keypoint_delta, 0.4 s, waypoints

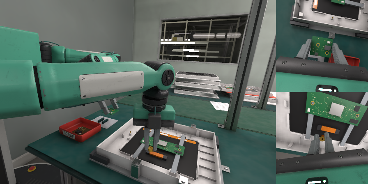R 50 255 362, 0 100 1, 100 0 -2, 14. L -104 222 554, 47 85 -22, -42 0 -91, 55. Base. Camera 308, 1 25 97, 100 -5 0

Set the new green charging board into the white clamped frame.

R500500500514500499486500500 L570503432502498503498499494 B500500500
